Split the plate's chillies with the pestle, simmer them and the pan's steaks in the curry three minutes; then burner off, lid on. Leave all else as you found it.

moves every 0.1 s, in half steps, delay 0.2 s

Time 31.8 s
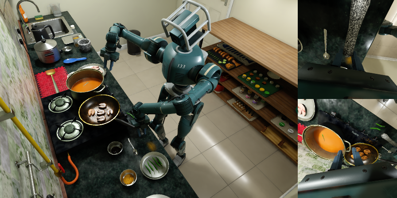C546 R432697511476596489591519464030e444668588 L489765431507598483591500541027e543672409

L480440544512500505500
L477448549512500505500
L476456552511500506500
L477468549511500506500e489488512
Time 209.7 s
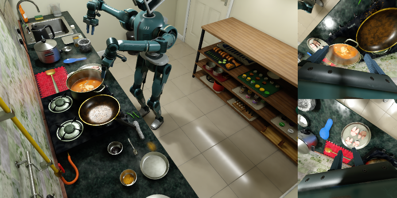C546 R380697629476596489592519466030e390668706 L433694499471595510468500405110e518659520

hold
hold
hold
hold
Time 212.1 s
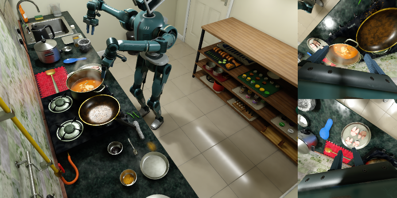C546 R380697629476596489592519466030e390668706 L433694499471595510468500405110e518659520

hold
hold
hold
hold
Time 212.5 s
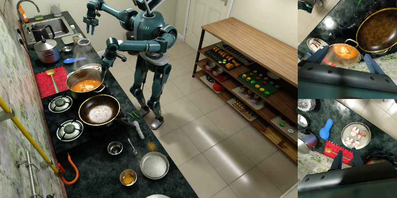C546 R380697629476596489592519466030e390668706 L433694499471595510468500405110e518659520

hold
hold
hold
hold
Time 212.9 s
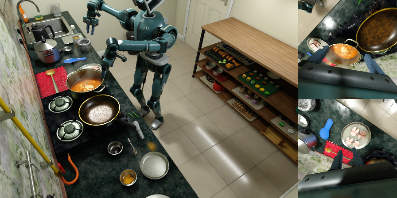C546 R380697629476596489592519466030e390668706 L433694499471595510468500405110e518659520

hold
hold
hold
hold
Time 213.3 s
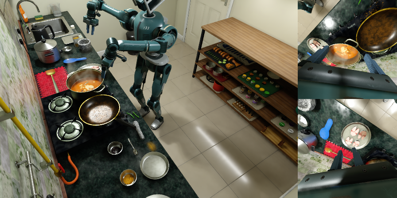C546 R380697629476596489592519466030e390668706 L433694499471595510468500405110e518659520

hold
hold
hold
hold
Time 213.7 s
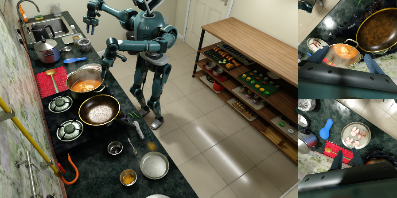C546 R380697629476596489592519466030e390668706 L433694499471595510468500405110e518659520

hold
hold
hold
hold
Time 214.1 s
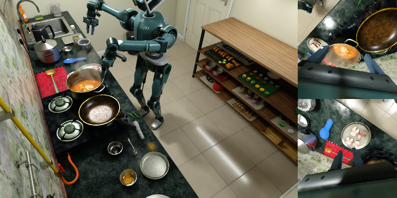C546 R380697629476596489592519466030e390668706 L433694499471595510468500405110e518659520

hold
hold
hold
hold
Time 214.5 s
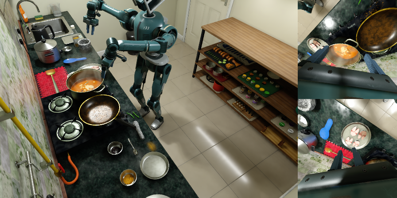C546 R380697629476596489592519466030e390668706 L433694499471595510468500405110e518659520

hold
hold
hold
hold
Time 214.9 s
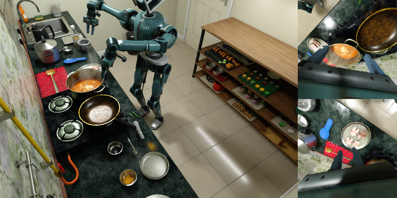C546 R380697629476596489592519466030e390668706 L433694499471595510468500405110e518659520

hold
hold
hold
hold
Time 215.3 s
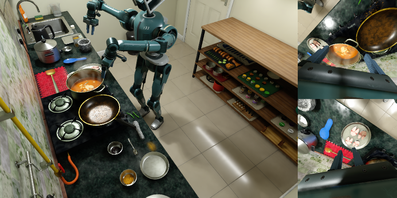C546 R380697629476596489592519466030e390668706 L433694499471595510468500405110e518659520

hold
hold
hold
hold
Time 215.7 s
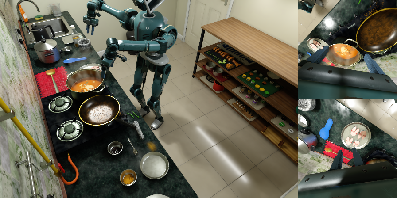C546 R380697629476596489592519466030e390668706 L433694499471595510468500405110e518659520

hold
hold
hold
hold
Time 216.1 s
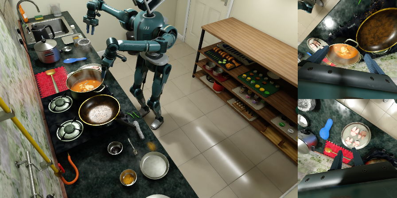C546 R380697629476596489592519466030e390668706 L433694499471595510468500405110e518659520

hold
hold
hold
hold
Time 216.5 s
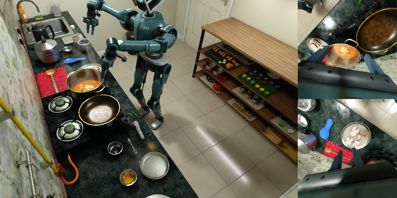C546 R380697629476596489592519466030e390668706 L433694499471595510468500405110e518659520

hold
hold
hold
hold
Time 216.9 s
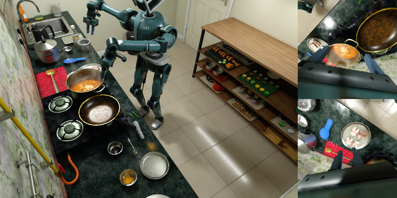C546 R380697629476596489592519466030e390668706 L433694499471595510468500405110e518659520

hold
hold
hold
hold
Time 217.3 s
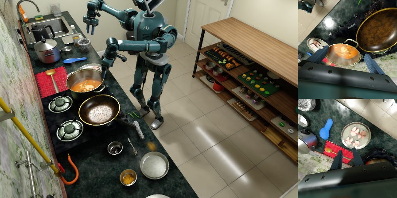C546 R380697629476596489592519466030e390668706 L433694499471595510468500405110e518659520

hold
hold
hold
hold
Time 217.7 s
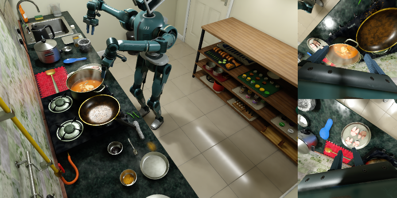C546 R380697629476596489592519466030e390668706 L433694499471595510468500405110e518659520

hold
hold
hold
hold
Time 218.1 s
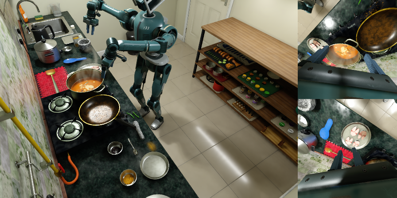C546 R380697629476596489592519466030e390668706 L433694499471595510468500405110e518659520

hold
hold
hold
hold
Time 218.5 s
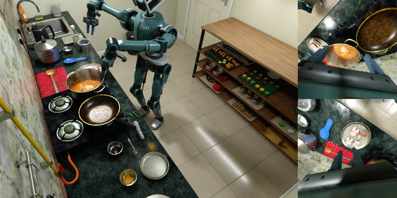C546 R380697629476596489592519466030e390668706 L433694499471595510468500405110e518659520

hold
hold
hold
hold
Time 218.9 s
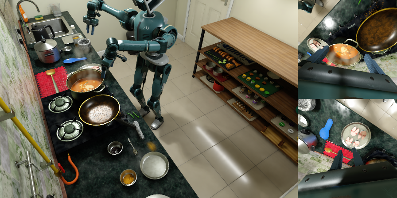C546 R380697629476596489592519466030e390668706 L433694499471595510468500405110e518659520

hold
hold
hold
hold
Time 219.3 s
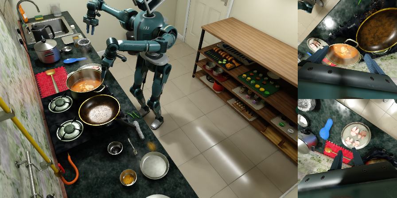C546 R380697629476596489592519466030e390668706 L433694499471595510468500405110e518659520

hold
hold
hold
hold
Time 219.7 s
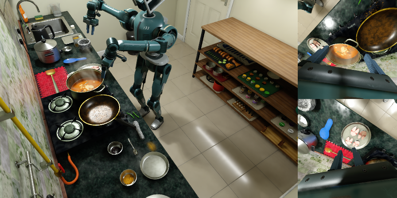C546 R380697629476596489592519466030e390668706 L433694499471595510468500405110e518659520

hold
hold
hold
hold
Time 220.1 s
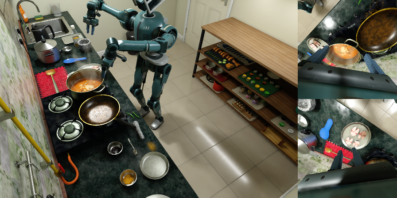C546 R380697629476596489592519466030e390668706 L433694499471595510468500405110e518659520

hold
hold
hold
hold
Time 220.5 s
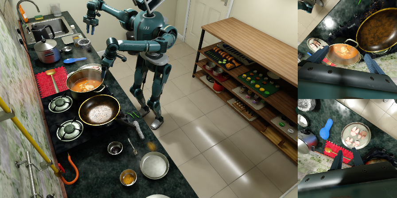C546 R380697629476596489592519466030e390668706 L433694499471595510468500405110e518659520

hold
hold
hold
hold
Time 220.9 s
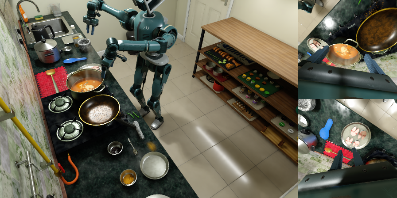C546 R380697629476596489592519466030e390668706 L433694499471595510468500405110e518659520

hold
hold
hold
hold
